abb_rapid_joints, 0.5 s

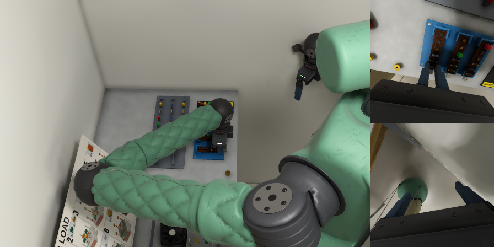R joints -19 28 16 131 35 -113 7, 424 -465 978, 1 1 -100, 1 -100 -1, 110. L joints 65 18 -106 106 59 -75 -45, 533 -106 886, 0 0 -100, 63 -78 0, 15. Torso joints 923. Base. Camera -105 630 2359, 44 -40 -80, -73 -68 -6
T_ROB_R: MoveAbsJ [-19.2,28.1,16.3,131.3,34.9,-113.1,7.4], vmax, fine, tool0;
T_ROB_R: g_MoveTo 110.0;
T_ROB_L: MoveAbsJ [65.2,18.0,-106.4,106.3,59.1,-75.2,-45.3], vmax, fine, tool0;
T_ROB_L: g_MoveTo 14.6;
Set_torso [922.9];
Set_base [0.0,0.0,0.0];

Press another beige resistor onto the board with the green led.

T_ROB_L: MoveAbsJ [65.5,18.1,-106.2,106.7,59.3,-75.5,-45.1], vmax, fine, tool0;
T_ROB_L: g_MoveTo 29.6;
